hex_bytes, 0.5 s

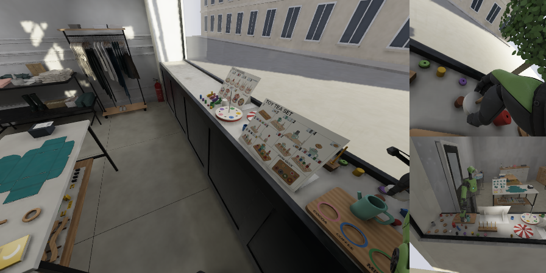R 712 471 257, 0 100 -1, 99 0 16, 51, tips 16 12 125, 24 78 125, 7 78 125, -10 42 56. Base. Camera 599, 0 64 77, 100 0 0

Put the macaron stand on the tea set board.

8027F07E97FD8147FD9F78008008008008008008008008008008008004DA81D70F
